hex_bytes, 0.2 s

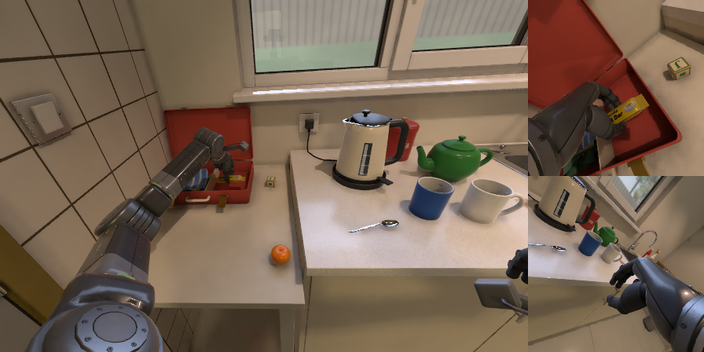R 365 332 184, 25 91 34, 54 -42 73, 20, tips 15 29 124, 23 64 125, 6 65 125, -10 40 66, -21 39 60. L -162 441 707, -1 100 1, -3 1 -100, 29, tips 15 -23 124, 23 -68 125, 6 -68 125, -10 -43 56, -22 -42 51. Base. Head 43 28. Camera 1354, -3 53 85, 100 6 0

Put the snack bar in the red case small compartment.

800800800800800800C9E80080080080080080080080080080080080080080080080F7F989C800800800D9E800800800800800800800800800800800800800800800800800800800800
